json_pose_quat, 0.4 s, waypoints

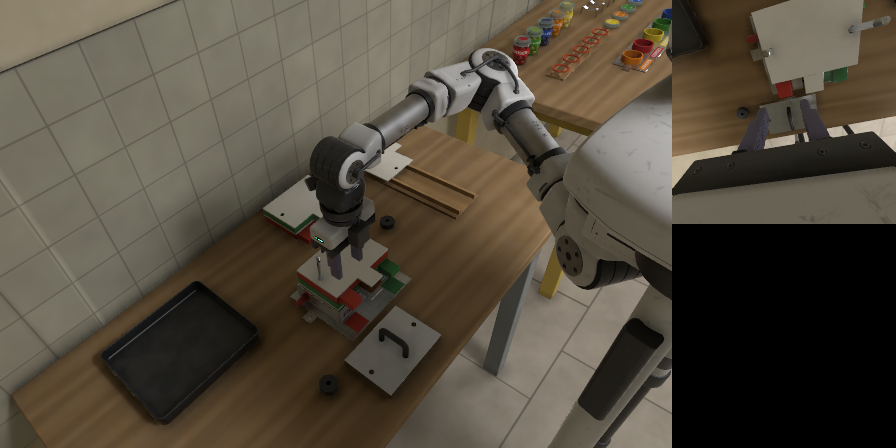R 538 254 179, 0 0 -100, 19 -98 0, 44. Base. Camera 53 582 856, 60 -39 -70, -60 -80 -7
{"arm": {"position": [0.538, 0.254, 0.179], "rotation": [0.001, 0.995, 0.098, -0.002], "gripper": 0.044}, "base": [0.000, 0.000, 0.000]}

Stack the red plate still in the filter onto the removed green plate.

{"arm": {"position": [0.538, 0.254, 0.078]}}
